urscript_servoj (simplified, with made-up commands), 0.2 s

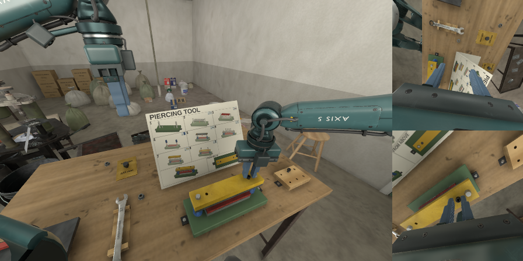R joints 116 24 -115 101 -69 73 54, 440 -80 127, 0 0 -100, 24 -97 0, 17. L joints 140 53 -103 102 -55 111 -3, 367 259 359, 0 0 -100, 82 57 0, 58. Torso joints 373. Base. Camera 117 21 474, 83 20 -53, 23 -97 0
right: servoj([2.0197, 0.4275, -2.0126, 1.7619, -1.1997, 1.2739, 0.9406])
right: rq_move(217)
left: servoj([2.4479, 0.9315, -1.7954, 1.7761, -0.9541, 1.9306, -0.0602])
left: rq_move(121)
set_torso([0.373])
set_base([0.000, 0.000, 0.0000])

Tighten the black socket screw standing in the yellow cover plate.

right: servoj([1.9720, 0.4458, -1.9552, 1.7620, -1.2436, 1.3168, 0.4254])
left: servoj([2.4462, 0.9325, -1.7965, 1.7788, -0.9554, 1.9283, -0.0593])
set_torso([0.374])
set_base([0.000, 0.000, -0.0001])
